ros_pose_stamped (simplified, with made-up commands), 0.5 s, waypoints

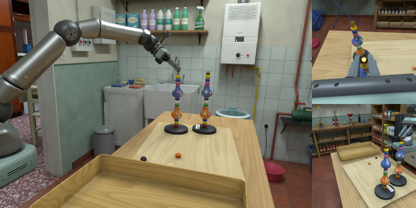R 574 -540 331, 13 -76 -64, -99 -17 0, 17. Camera -515 -803 406, 92 32 -22, 33 -94 2
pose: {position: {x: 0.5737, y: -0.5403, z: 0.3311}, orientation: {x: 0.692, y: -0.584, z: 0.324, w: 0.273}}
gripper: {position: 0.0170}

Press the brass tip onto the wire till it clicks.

pose: {position: {x: 0.5746, y: -0.5409, z: 0.3148}, orientation: {x: 0.692, y: -0.585, z: 0.322, w: 0.274}}
gripper: {position: 0.0004}
